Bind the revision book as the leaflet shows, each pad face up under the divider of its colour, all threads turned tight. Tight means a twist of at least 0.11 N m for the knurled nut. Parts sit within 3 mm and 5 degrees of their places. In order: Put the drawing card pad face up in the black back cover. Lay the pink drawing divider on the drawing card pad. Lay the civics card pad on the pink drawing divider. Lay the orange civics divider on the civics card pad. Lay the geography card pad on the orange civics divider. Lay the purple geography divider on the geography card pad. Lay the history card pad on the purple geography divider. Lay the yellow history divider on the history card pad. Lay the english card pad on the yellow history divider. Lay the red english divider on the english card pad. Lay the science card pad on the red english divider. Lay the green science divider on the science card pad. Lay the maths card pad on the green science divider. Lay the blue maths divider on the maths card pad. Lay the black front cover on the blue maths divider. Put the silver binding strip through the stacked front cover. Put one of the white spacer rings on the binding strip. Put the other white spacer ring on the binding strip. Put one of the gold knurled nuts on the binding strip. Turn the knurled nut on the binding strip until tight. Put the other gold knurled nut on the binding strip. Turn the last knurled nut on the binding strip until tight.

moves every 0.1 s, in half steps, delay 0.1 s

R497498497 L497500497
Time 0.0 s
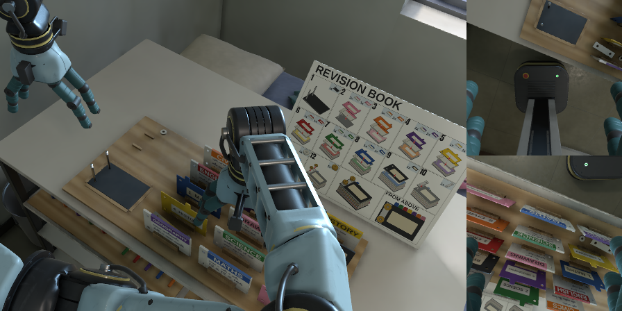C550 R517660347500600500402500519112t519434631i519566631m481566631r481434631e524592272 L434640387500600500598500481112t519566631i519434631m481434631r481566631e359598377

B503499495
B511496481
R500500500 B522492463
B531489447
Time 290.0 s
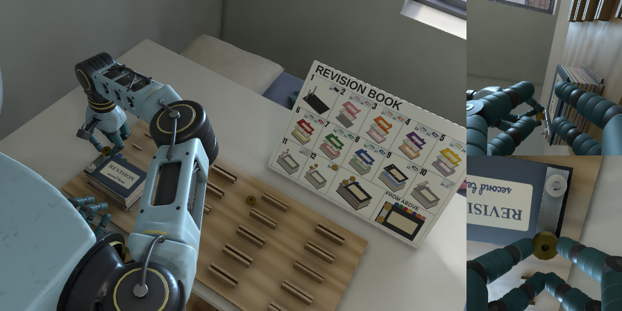C550 R445703422500600500409500542015t518485631i519517631m481505630r481496631e493630365 L447699373552510585510598482017t519517631i519484631m481484631r481516631e359691374

R510498490500566500500
R510498490500566500500
R508498488500566500500
R505498489500560500500e507490498
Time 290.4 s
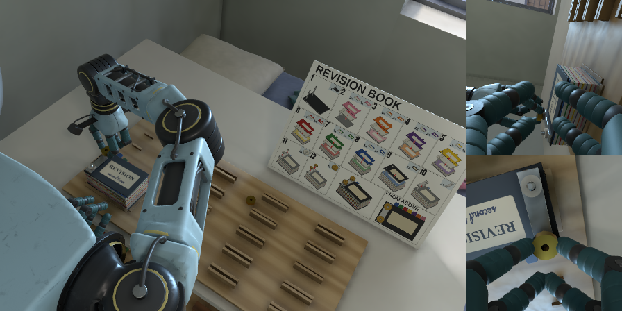C550 R446703420500600500433500575015t518485631i519517631m481505630r481496631e495629365 L447699373552510585510598482017t519517631i519484631m481484631r481516631e359691374

R505498489500552500500e503486500
R504498490500544500500e503490500
R503498491500538500500
R503498491500534500500
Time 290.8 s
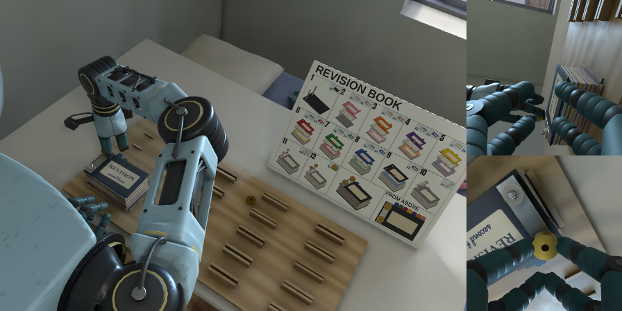C550 R447703419500600500459500591015t517485631i519517631m481505630r481496631e496627364 L447699373552510585510598482017t519517631i519484631m481484631r481516631e359691374

R504498493500530500500
R504498493500526500500
R503498494500522500500t502523488i499463477
R501498493500518500500
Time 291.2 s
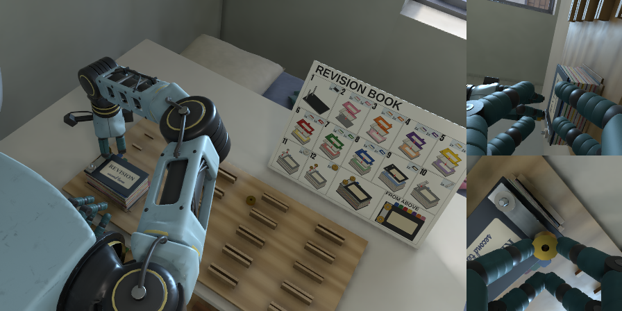C550 R447703418500600500476500597015t517485631i519517631m481505630r481496631e497626364 L447699373552510585510598482017t519517631i519484631m481484631r481516631e359691374

R501498493500516500500
hold
R501498496
hold
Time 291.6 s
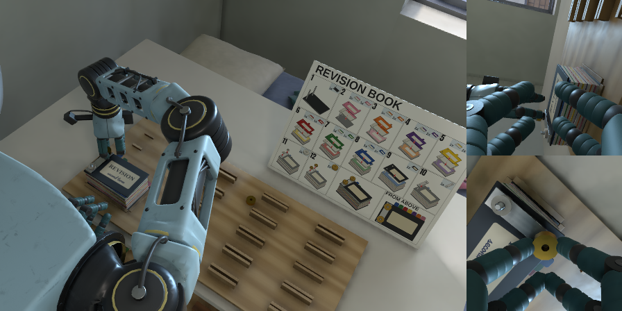C550 R447703418500600500484500599015t518485630i519517631m481505630r481496631e498626364 L447699373552510585510598482017t519517631i519484631m481484631r481516631e359691374

hold
R501498499500492500500t500512495i499479491m500483490r500518489
R500498500500486500500t499500500i500501500m500499500r500499500
R500498500500486500500t500498500i500502500m500502500r500498500
Rt500496500i500504500m500504500r500496500
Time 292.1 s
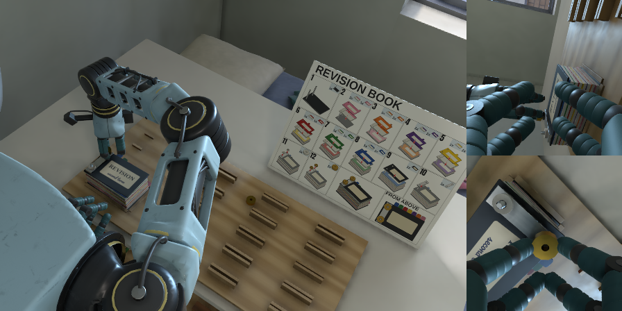C550 R447703418500600500479500598018t517484631i519518631m481507631r481494631e497626364 L447699373552510585510598482017t519517631i519484631m481484631r481516631e359691374

Rt501490500i500509500m500515500r500485500
Rt501488500i500512499m500516500r500482500
Rt501494501i500506500
Rt500499500i500500499m500508500
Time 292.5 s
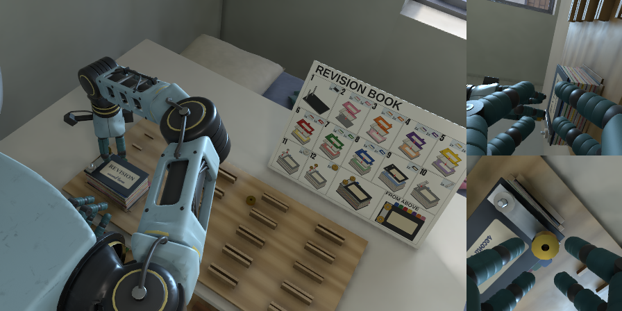C550 R447703418500600500477500597038t518474631i519528631m481519631r481481631e497627364 L447699373552510585510598482017t519517631i519484631m481484631r481516631e359691374

Rt500502500i500497500
R501494499t500502500i500496500r500499500
R501476499
R506458497500502500500
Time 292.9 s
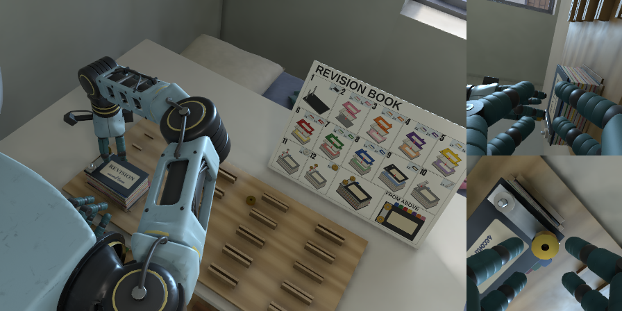C550 R447703418500600500477500597034t519475631i519525631m481525631r481475631e497627364 L447699373552510585510598482017t519517631i519484631m481484631r481516631e359691374

R532454489500508500500e534468491
R566464483500516500500e560466483
R601486478499524501500e584470472
R621502471499530501500
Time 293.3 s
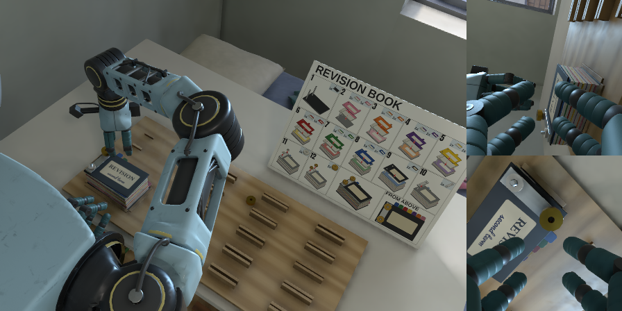C550 R454696417500600501483499598033t519475631i519524631m481525631r481475631e502622363 L447699373552510585510598482017t519517631i519484631m481484631r481516631e359691374

R631512470497532500500
R634516467499532499500
R634516467499534499500e586496450
R634518467499534499500e581494444
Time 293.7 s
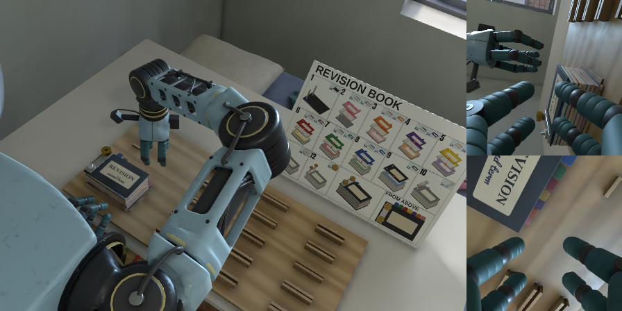C550 R476698412500600500501500600033t519475631i519524631m481525631r481475631e519619356 L447699373552510585510598482017t519517631i519484631m481484631r481516631e359691374

R634516470499534499500e572498444
R634516470499532499500e568500440
R631516470500532500500e562504440
R629518468500532500500e555506442
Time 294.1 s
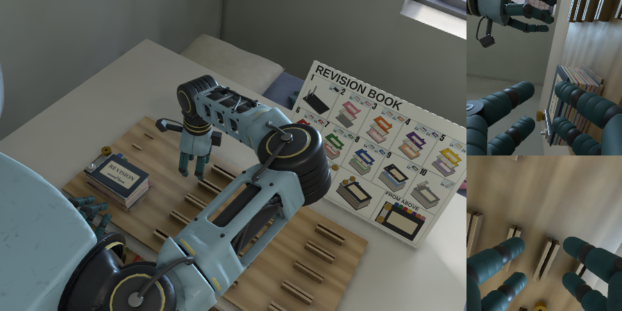C550 R499701407500600500521500598033t519475631i519524631m481525631r481475631e533619346 L447699373552510585510598482017t519517631i519484631m481484631r481516631e359691374

R629518468499532499500
R624520471499530499500
R596526478499524499500
R562530484500516500500
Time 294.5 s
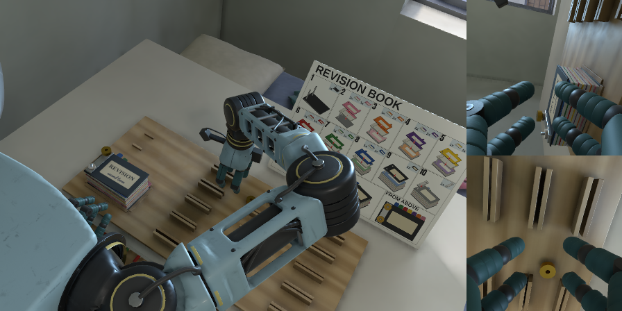C550 R522704402499600500539500592033t519475631i519524631m481525631r481475631e542620335 L447699373552510585510598482017t519517631i519484631m481484631r481516631e359691374

R530524492
hold
hold
hold
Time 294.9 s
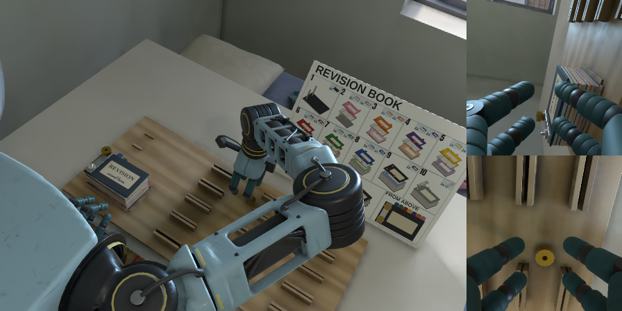C550 R527708401499600500544500590033t519475631i519524631m481525631r481475631e544623332 L447699373552510585510598482017t519517631i519484631m481484631r481516631e359691374

hold
hold
R497498500
R496498502
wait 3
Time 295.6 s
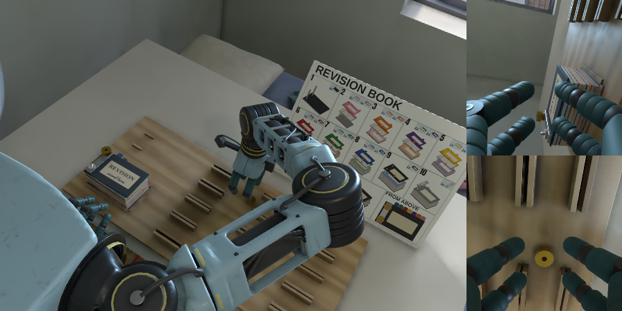C550 R527708401499600500544500590033t519475631i519524631m481525631r481475631e544623333 L447699373552510585510598482017t519517631i519484631m481484631r481516631e359691374

R500518497500502497500
R500536497
R500548497e492516514
R499546499
